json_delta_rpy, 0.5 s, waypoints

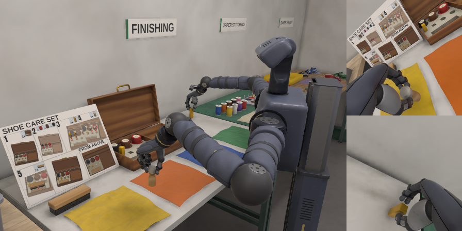R 545 -670 64, 0 0 -100, 83 -56 0, 28, tips 15 26 124, 23 69 125, 6 70 125, -10 40 66, -21 39 59. L 430 320 155, 0 -1 -100, -97 26 0, 20, tips 16 -27 124, 24 -63 126, 6 -63 125, -10 -43 56, -22 -42 51. Base. Camera 85 1201 680, 28 -90 -33, -95 -31 3

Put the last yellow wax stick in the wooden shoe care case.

{"right": {"position": {"x": 0.0, "y": 0.1, "z": 0.1}, "grip": 0.14, "thumb": {"thumb_x": 0.1, "thumb_y": 5.8, "thumb_z": 0.1}, "index": {"index_x": 0.0, "index_y": -10.1, "index_z": 0.1}, "middle": {"middle_x": -0.1, "middle_y": -7.4, "middle_z": 0.2}, "ring": {"ring_x": 0.5, "ring_y": -0.3, "ring_z": 0.3}, "little": {"little_x": -0.2, "little_y": 0.0, "little_z": 0.6}}, "left": {"position": {"x": -0.1, "y": 0.2, "z": 0.0}, "grip": 0.05, "thumb": {"thumb_x": 0.0, "thumb_y": -12.0, "thumb_z": -3.0}, "index": {"index_x": -1.3, "index_y": 7.8, "index_z": -2.1}, "middle": {"middle_x": 0.6, "middle_y": 4.1, "middle_z": -1.7}, "ring": {"ring_x": -0.1, "ring_y": -0.3, "ring_z": -0.1}, "little": {"little_x": 0.4, "little_y": 0.0, "little_z": 0.0}}, "base": {"forward": -0.2, "left": 0.0, "turn_left": 0.0}}
